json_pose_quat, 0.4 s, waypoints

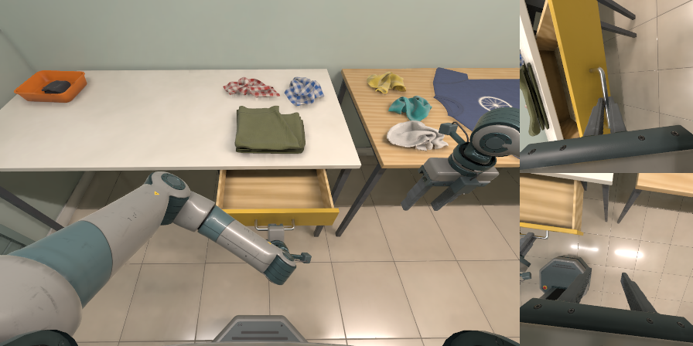R 447 -434 982, 0 0 -100, -1 -100 0, 70. L 496 -50 719, 72 1 -70, -70 -1 -72, 12. Base. Head 0 52. Camera 131 -3 1528, 61 0 -79, 0 -100 0
{"right": {"position": [0.447, -0.434, 0.982], "rotation": [0.002, -1.000, 0.003, 0.001], "gripper": 0.070}, "left": {"position": [0.496, -0.050, 0.719], "rotation": [0.274, -0.656, 0.647, -0.274], "gripper": 0.012}, "base": [0.000, 0.000, 0.000], "head": [0.001, 0.907]}

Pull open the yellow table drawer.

{"left": {"position": [0.479, -0.050, 0.716], "rotation": [0.271, -0.655, 0.652, -0.268], "gripper": 0.000}}
